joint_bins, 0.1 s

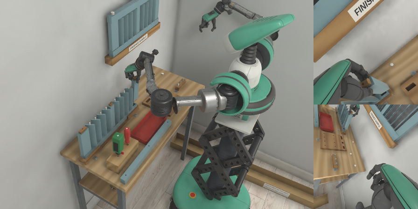R joints 86 97 -71 93 -61 77 131, 401 -479 317, 1 0 -100, 70 71 0, 41, tips 16 9 116, 15 85 118, 6 43 74, -9 40 66, -21 39 59. L joints 89 45 -85 97 64 -69 51, 564 134 231, -7 -3 -100, -99 11 7, 15, tips 14 -32 127, 23 -62 125, 6 -62 123, -10 -40 67, -22 -39 60. Torso joints 328. Base. Camera -174 1272 1291, 34 -65 -68, -86 -50 6

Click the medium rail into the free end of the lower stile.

128 128 128 128 128 128 128 107 128 128 128 128 128 128 128 128 128 128 128 128 128 128 128 127 131 128 128 128 129 126 2 128 128 128 128 128 128 128 128 128 128 128 128 128 128 128 128 128 128 128
